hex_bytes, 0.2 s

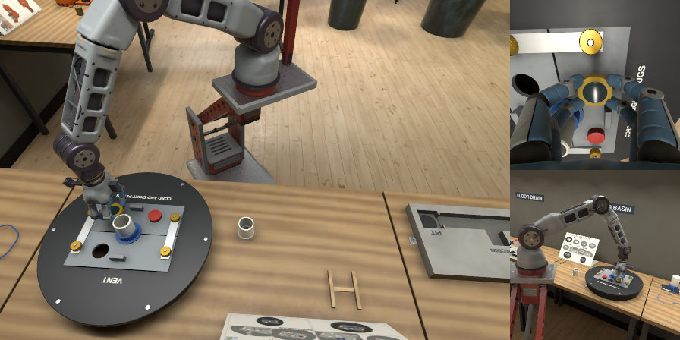R -403 742 477, 0 100 0, 5 0 100, 30, tips 19 -22 146, 18 23 146, -18 23 146, -18 -23 146. Base. Camera 836, 2 75 66, 100 -3 0

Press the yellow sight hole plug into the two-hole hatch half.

7FB805854800800800E20800800800800800800800800800800800800800800800
